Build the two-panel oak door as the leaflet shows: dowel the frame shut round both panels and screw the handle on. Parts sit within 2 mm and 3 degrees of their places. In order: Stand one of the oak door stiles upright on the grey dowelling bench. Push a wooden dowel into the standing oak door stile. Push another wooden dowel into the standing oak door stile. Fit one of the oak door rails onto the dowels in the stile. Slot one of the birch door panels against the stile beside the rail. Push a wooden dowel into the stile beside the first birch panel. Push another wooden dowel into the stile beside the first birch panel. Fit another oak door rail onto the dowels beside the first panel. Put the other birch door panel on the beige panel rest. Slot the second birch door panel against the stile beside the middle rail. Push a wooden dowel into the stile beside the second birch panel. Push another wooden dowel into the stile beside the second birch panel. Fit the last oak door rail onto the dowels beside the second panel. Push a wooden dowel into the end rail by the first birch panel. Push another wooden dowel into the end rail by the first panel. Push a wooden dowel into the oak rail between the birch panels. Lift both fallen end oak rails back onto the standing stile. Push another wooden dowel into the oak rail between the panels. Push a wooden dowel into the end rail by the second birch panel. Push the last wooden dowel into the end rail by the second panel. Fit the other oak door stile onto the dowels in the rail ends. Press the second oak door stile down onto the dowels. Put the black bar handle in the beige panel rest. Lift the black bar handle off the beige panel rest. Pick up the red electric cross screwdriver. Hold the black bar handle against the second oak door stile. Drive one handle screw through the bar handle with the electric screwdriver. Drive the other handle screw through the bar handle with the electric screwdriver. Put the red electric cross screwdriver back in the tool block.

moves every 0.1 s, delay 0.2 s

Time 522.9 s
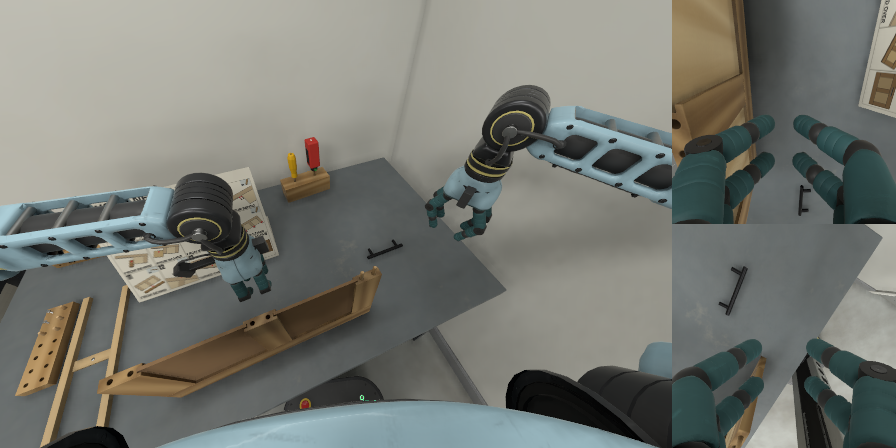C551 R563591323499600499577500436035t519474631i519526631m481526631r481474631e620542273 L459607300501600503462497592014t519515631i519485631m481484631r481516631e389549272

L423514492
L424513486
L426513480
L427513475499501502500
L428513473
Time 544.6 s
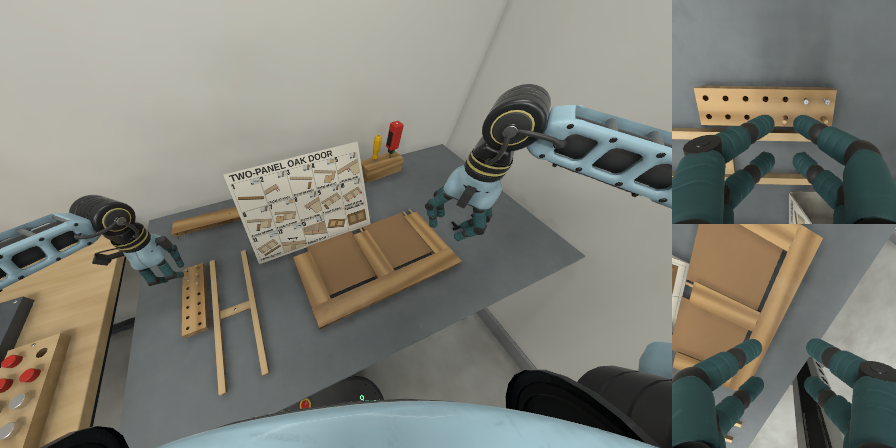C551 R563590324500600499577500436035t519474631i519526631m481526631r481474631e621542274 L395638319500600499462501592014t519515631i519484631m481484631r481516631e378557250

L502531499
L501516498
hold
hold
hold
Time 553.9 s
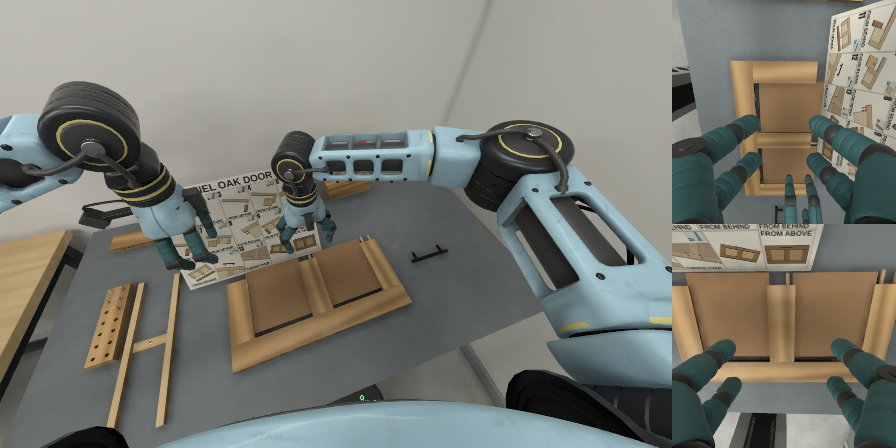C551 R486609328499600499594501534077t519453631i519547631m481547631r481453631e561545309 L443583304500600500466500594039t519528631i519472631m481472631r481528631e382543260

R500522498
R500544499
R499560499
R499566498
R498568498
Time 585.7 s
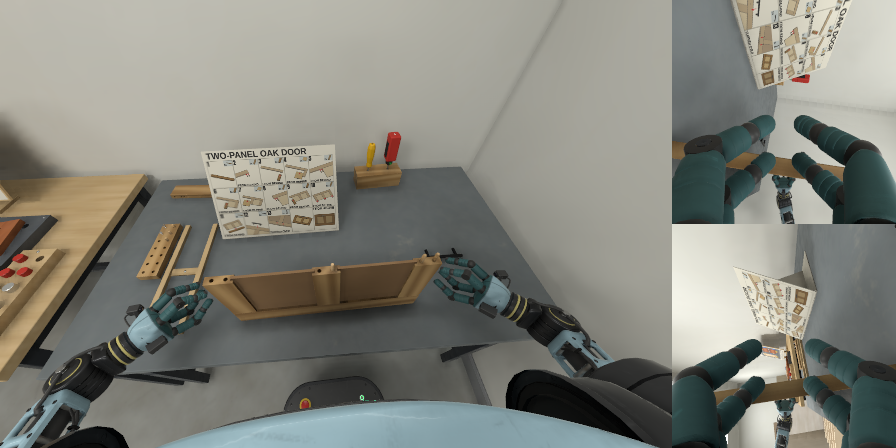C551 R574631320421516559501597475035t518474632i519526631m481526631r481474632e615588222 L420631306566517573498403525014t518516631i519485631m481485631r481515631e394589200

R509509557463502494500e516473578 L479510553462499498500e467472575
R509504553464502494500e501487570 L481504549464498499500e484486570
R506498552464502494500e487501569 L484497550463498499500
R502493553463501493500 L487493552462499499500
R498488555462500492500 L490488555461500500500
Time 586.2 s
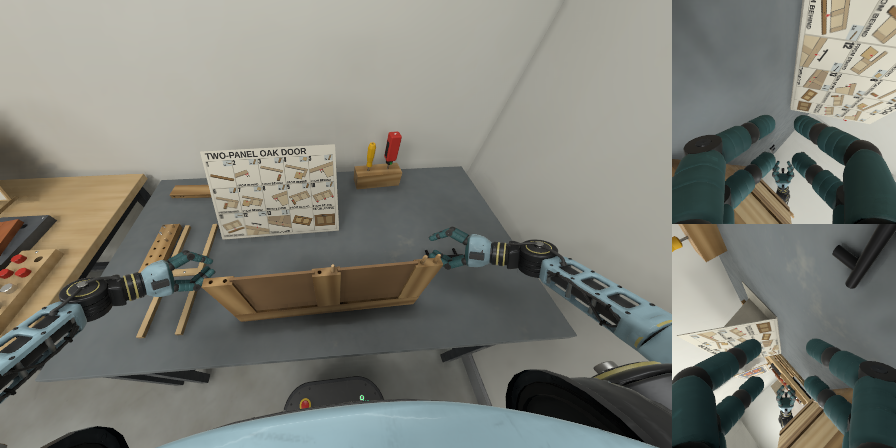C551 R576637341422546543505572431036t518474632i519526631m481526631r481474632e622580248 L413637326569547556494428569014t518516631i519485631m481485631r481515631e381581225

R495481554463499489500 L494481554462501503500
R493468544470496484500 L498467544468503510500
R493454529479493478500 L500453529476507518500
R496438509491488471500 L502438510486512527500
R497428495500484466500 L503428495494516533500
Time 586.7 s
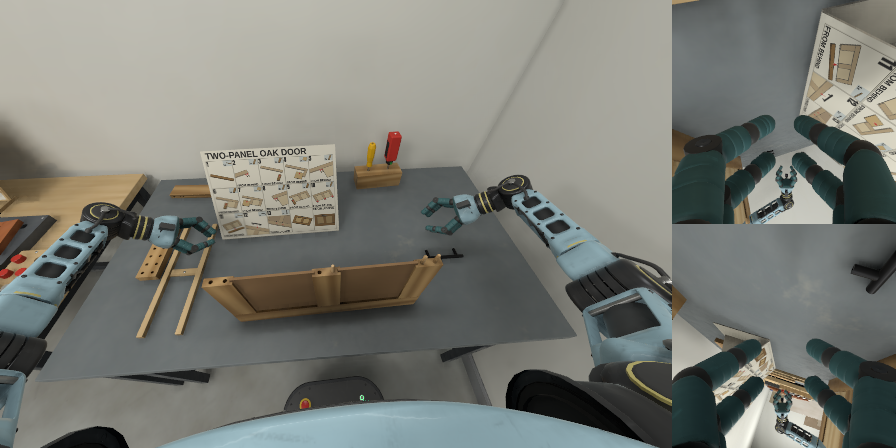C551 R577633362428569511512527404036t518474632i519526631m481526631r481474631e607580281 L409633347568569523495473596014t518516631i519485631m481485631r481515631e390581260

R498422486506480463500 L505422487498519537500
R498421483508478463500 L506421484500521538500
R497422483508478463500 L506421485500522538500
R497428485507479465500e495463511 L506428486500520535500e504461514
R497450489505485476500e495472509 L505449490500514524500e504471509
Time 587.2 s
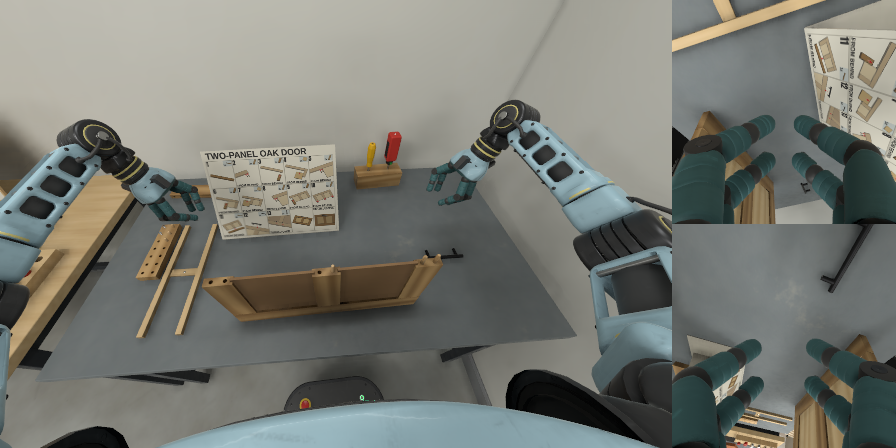C551 R577605363468595497541511409036t518474632i519526631m481526631r481474631e607564290 L409605347532595503523490597014t518516631i519485631m481485631r481515631e390565270

R498473493502492487500 L504473493500508513500
hold
hold
hold
hold
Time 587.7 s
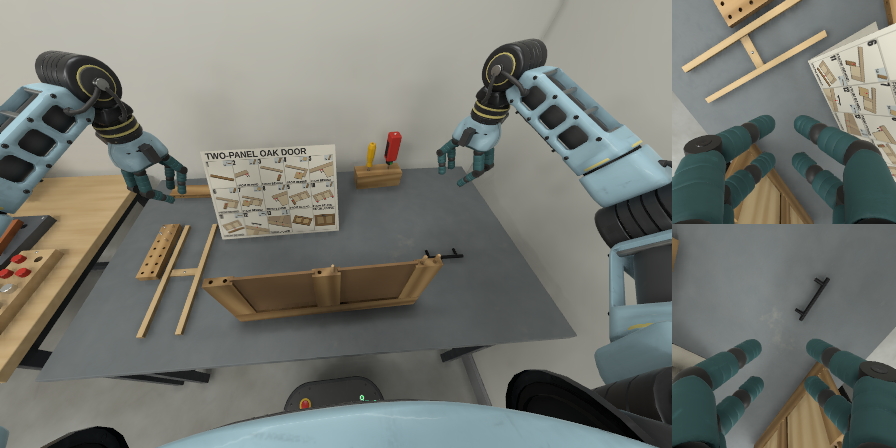C551 R577586359500600500559500419036t518474632i519526631m481526631r481474631e606554292 L409586344499600500542500591014t518516631i519485631m481485631r481515631e390554273

hold
hold
R499499496 L501499497
L501499497
hold
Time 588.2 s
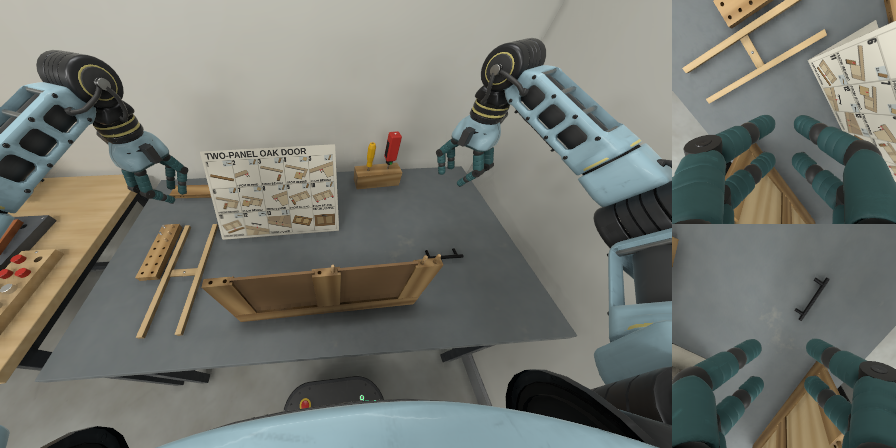C551 R577586359500600500559500419036t518474632i519526631m481526631r481474631e606554292 L410586343500600500543500590014t518516631i519485631m481485631r481515631e390554273

hold
L500500498
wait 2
L492520487500489500500e489502485
L484541475500477500500e480508471
L477558465500468499500e474513457
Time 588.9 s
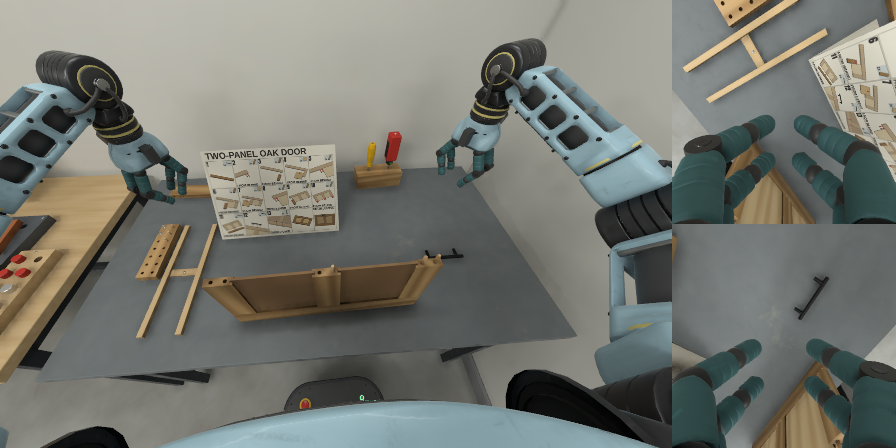C551 R576586358500600500559500419036t518474632i519526631m481526631r481474631e606554292 L410586343500600500543500590014t518516631i519485631m481485631r481515631e390554272

L475563461500466499500
L475563461500465499500
L476563462500465500500
R501500499 L476563462500465500500
L478559464500467500500
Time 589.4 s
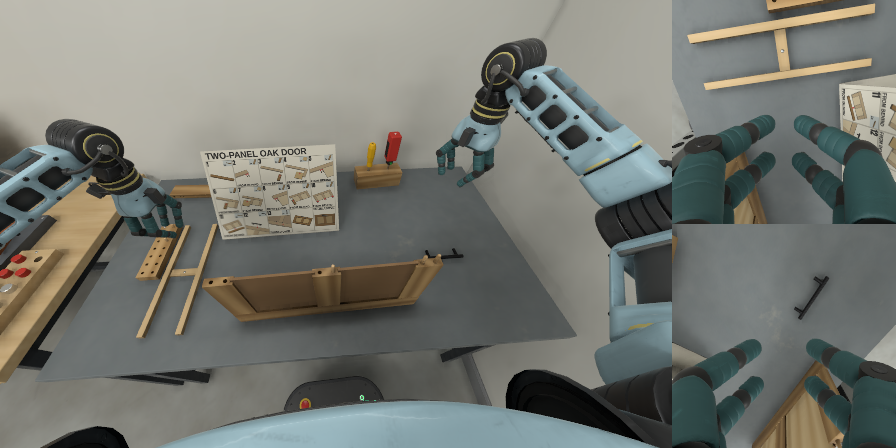C551 R576586359500600500559500419036t518474632i519526631m481526631r481474631e606554292 L402608331500600500503500600014t518516631i519485631m481485631r481515631e381559257

L484541474500477500500
L492521485
L497506495500496500500
L500501499
hold
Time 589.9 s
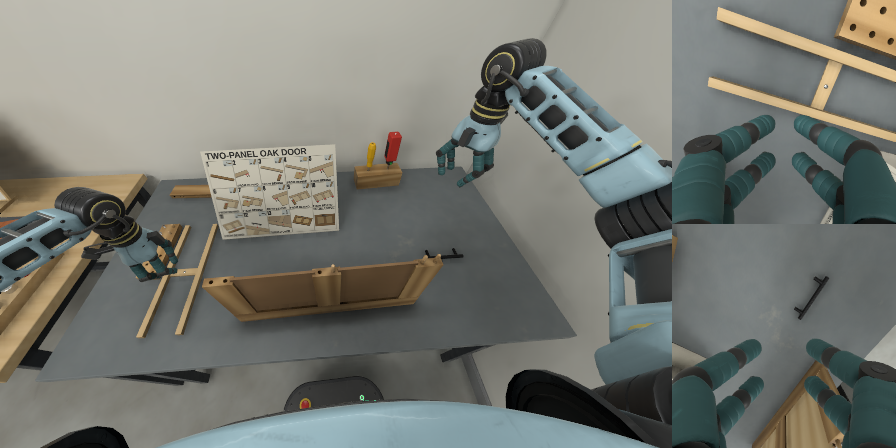C551 R576586359500600500559500419036t518474632i519526631m481526631r481474631e606554292 L393629319500600500464500593014t518516631i519485631m481485631r481515631e377561245

hold
hold
hold
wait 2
L500499500 B500502499
B501510495
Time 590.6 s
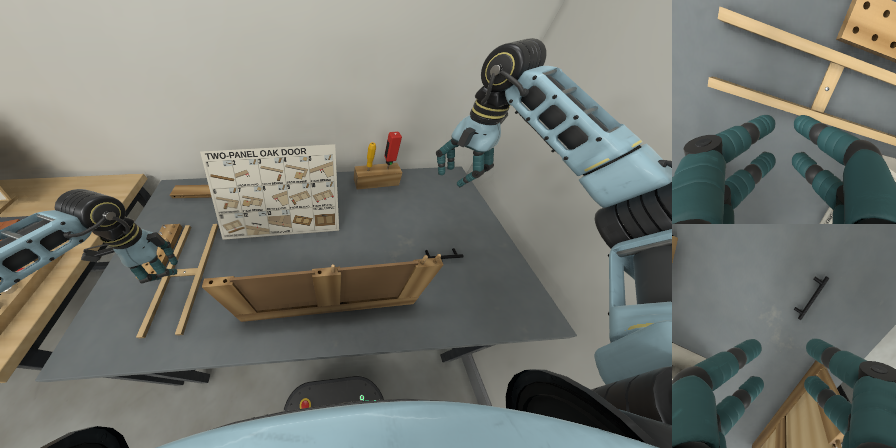C551 R576586359500600500559500419036t518474632i519526631m481526631r481474631e606554292 L393629318500600500463500593014t518516631i519485631m481485631r481515631e377561244

B502520489
B503531482
B505540477
B506549473
B507555470
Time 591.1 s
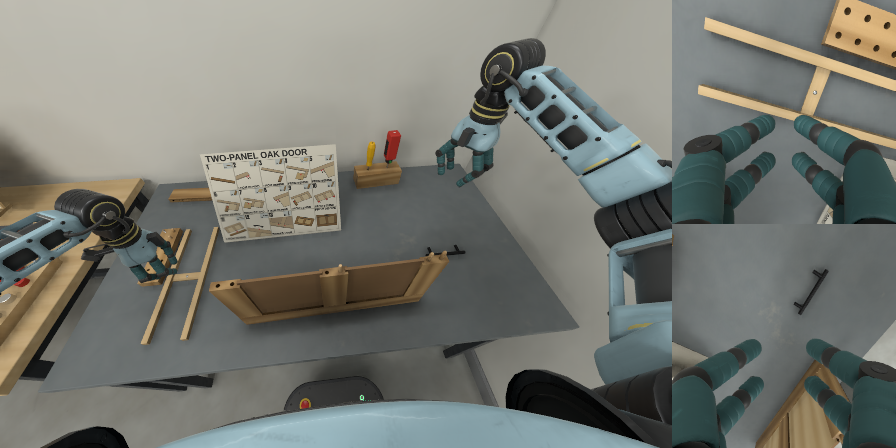C551 R576586359500600500559500419036t518474632i519526631m481526631r481474631e605554292 L392629319499600500463500593014t518516631i519485631m481485631r481515631e376561245

L500500499 B507560467
B508563465
B508564465
B508563465
B507560466
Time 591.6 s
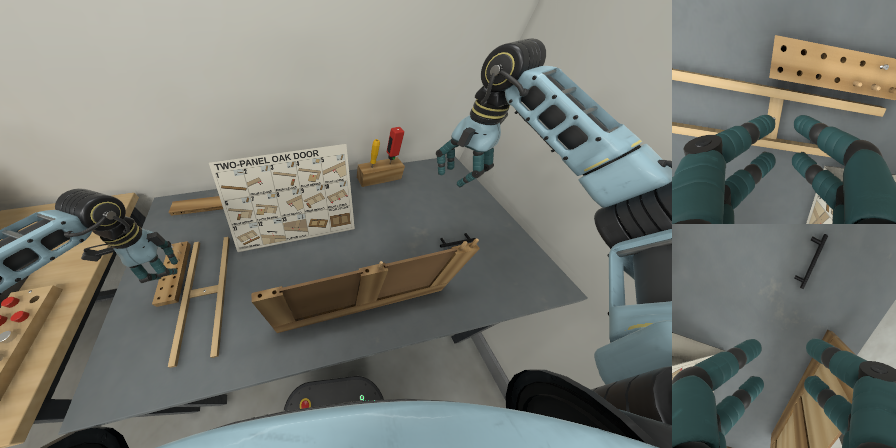C551 R576586359500600500559500419036t518474632i519526631m481526631r481474631e608554293 L393629319500600500463500593014t518516631i519485631m481485631r481515631e380561243

B507556469
B506550473
B505542477
B503532482
B502522487
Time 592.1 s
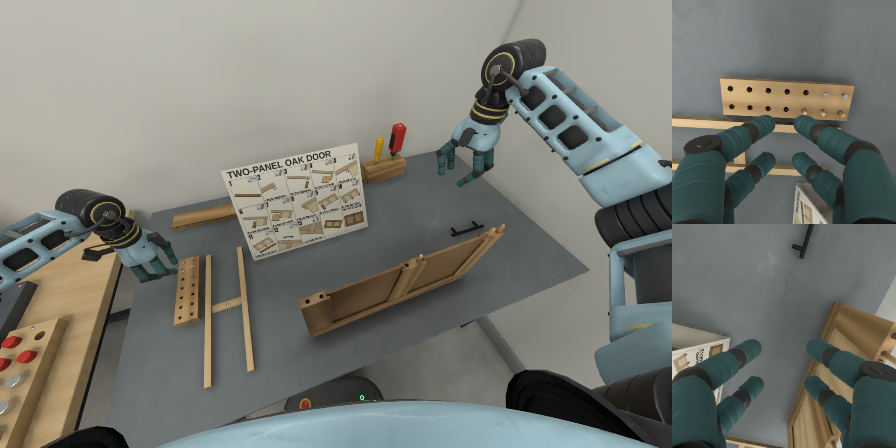C551 R577586359500600500559500419036t518474632i519526631m481526631r481474631e609554293 L393629319500600500463500593014t518516631i519485631m481485631r481515631e380561244

B501512493
hold
hold
hold
hold
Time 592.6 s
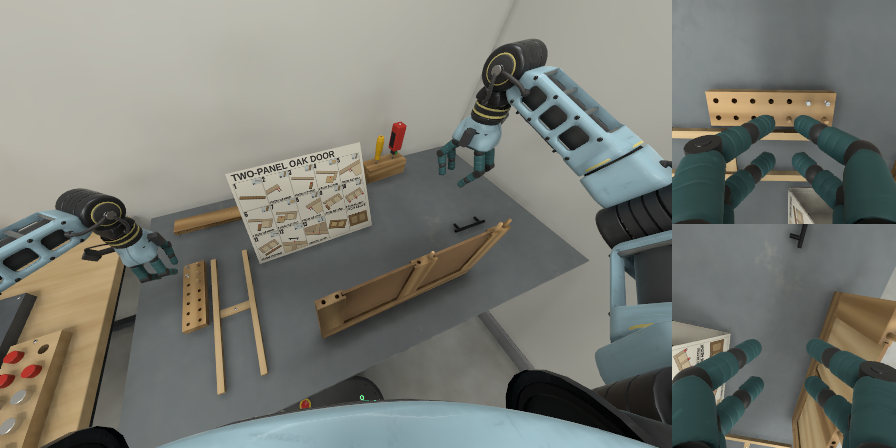C551 R577586359500600500559500419036t518474632i519526631m481526631r481474631e606554292 L393629319500600500463500593014t518516631i519485631m481485631r481515631e377561245

hold
L499523499
L500544498
L501559498
L501558498
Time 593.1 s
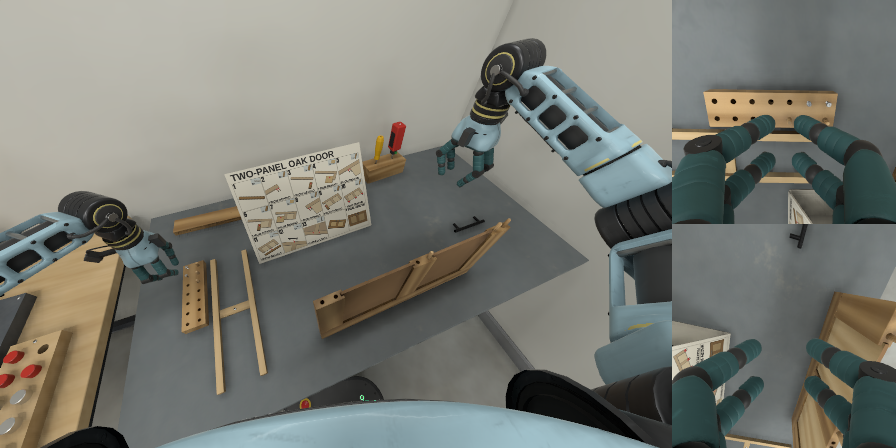C551 R576586359500600500559500419036t518474632i519526631m481526631r481474631e606554292 L393633319500600500463500593014t518516631i519485631m481485631r481515631e377561245

L500540498
L500521498
hold
hold
hold
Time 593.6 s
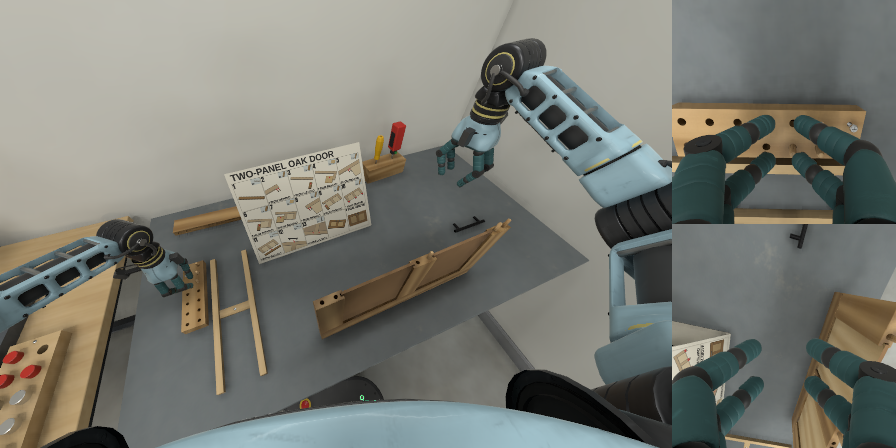C551 R576586359500600500559500419036t518474632i519526631m481526631r481474631e606554292 L393651318500600500463500593014t518516631i519485631m481485631r481515631e379568248

hold
L501501506
L502504512
L502512511
L502518506501501500500
L501516501
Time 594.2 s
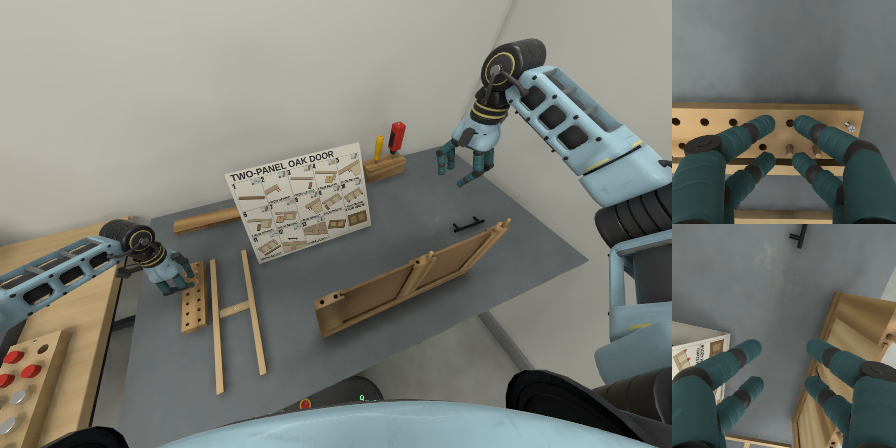C551 R576586359500600500559500419036t518474632i519526631m481526631r481474631e606554292 L393652321500600500463500593014t518516631i519485631m481485631r481515631e381569251

hold
hold
L500500499500500500500
hold
hold
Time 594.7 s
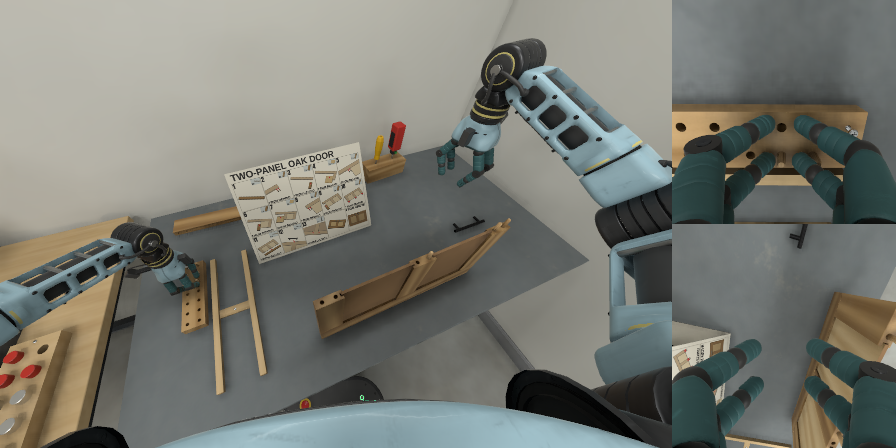C551 R576586359500600500559500419036t518474632i519526631m481526631r481474631e606554292 L393656322500600500464500593014t518516631i519485631m481485631r481515631e382571252

hold
Lr500501500
Lt500494500i500505500m500505500r500495500
hold
Lt500494500m500505500r500494500
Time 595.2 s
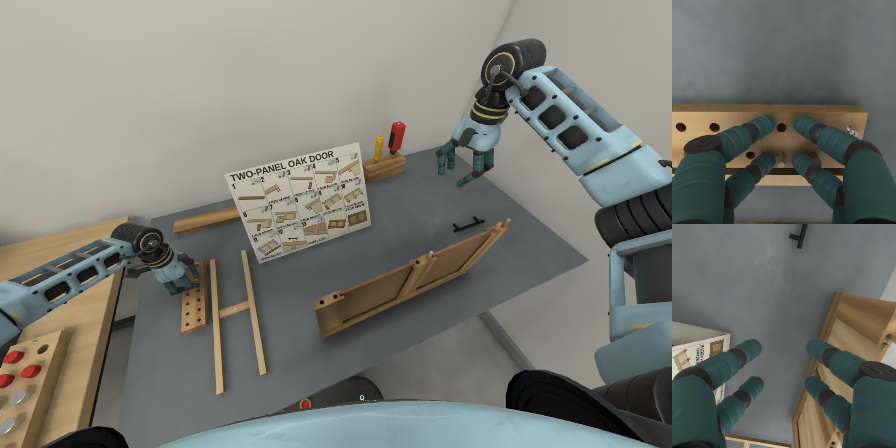C551 R576586359500600500559500419036t518474632i519526631m481526631r481474631e606554292 L393657322500600500463500593014t518515631i519485631m481485631r481515631e382571252

Lt500494500i500505500m500505500r500494500
Lt500494500i500505500m500501500r500499500
Li500505500
Lt500498499i500501499m500504498r500496498
Lt500496498i500506497m500509497r500491497
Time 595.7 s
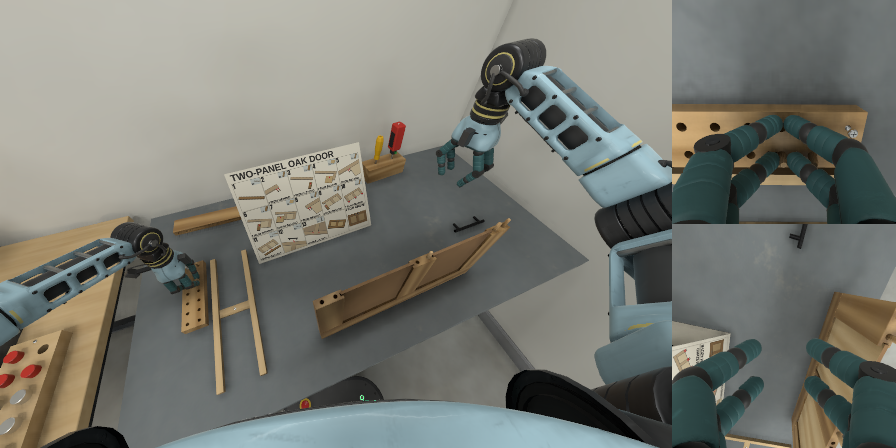C551 R576586359500600500559500419036t518474632i519526631m481526631r481474631e606554292 L393656322500600500464500593000t518507632i519492631m481489632r481510632e381571252

Lt500493496i500509495m500513495r500487495
Lt500494497m500512495
hold
hold
L500492499
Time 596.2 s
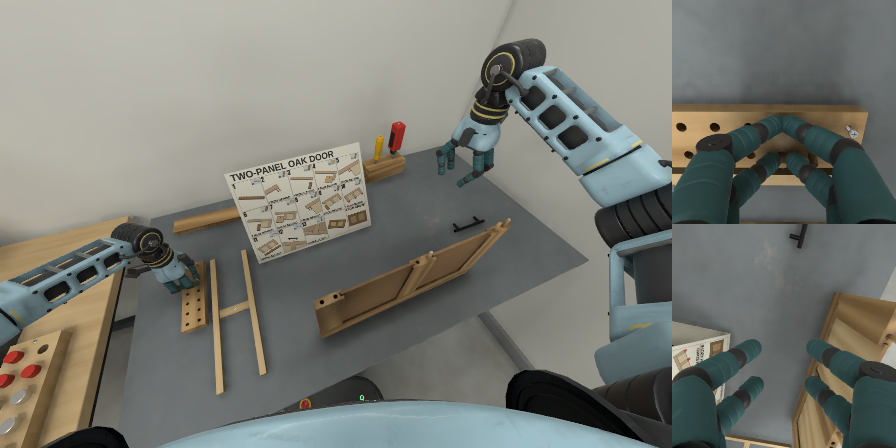C551 R576586359500600500559500419036t518474632i519526631m481526631r481474631e606554292 L393656322500600500464500593000t518504631i519493630m481490631r481509631e382571252

L500484499
L500475499
L504470498
L524466495t500499499i500503499m500507498r500494498
L546463491500499500500
